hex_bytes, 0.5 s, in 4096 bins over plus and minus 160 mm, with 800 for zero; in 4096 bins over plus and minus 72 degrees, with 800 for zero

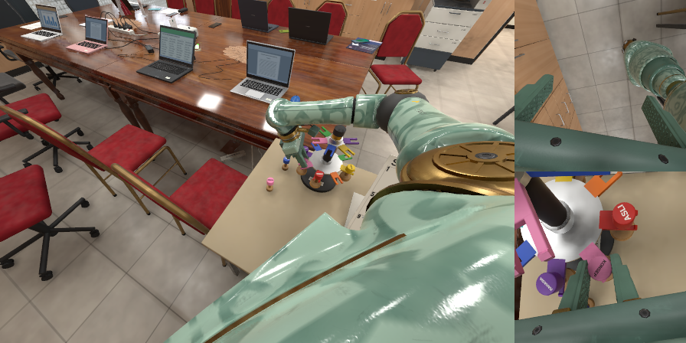R 171 506 435, 51 85 -14, -28 1 -96, 26. L -476 110 -276, 0 100 0, 80 0 60, 110. Base. Head -37 53. Camera 1423, 0 79 61, 100 0 0

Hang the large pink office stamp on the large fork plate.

7ED7EE85B800800800DA2800800800800800800000800800800800800
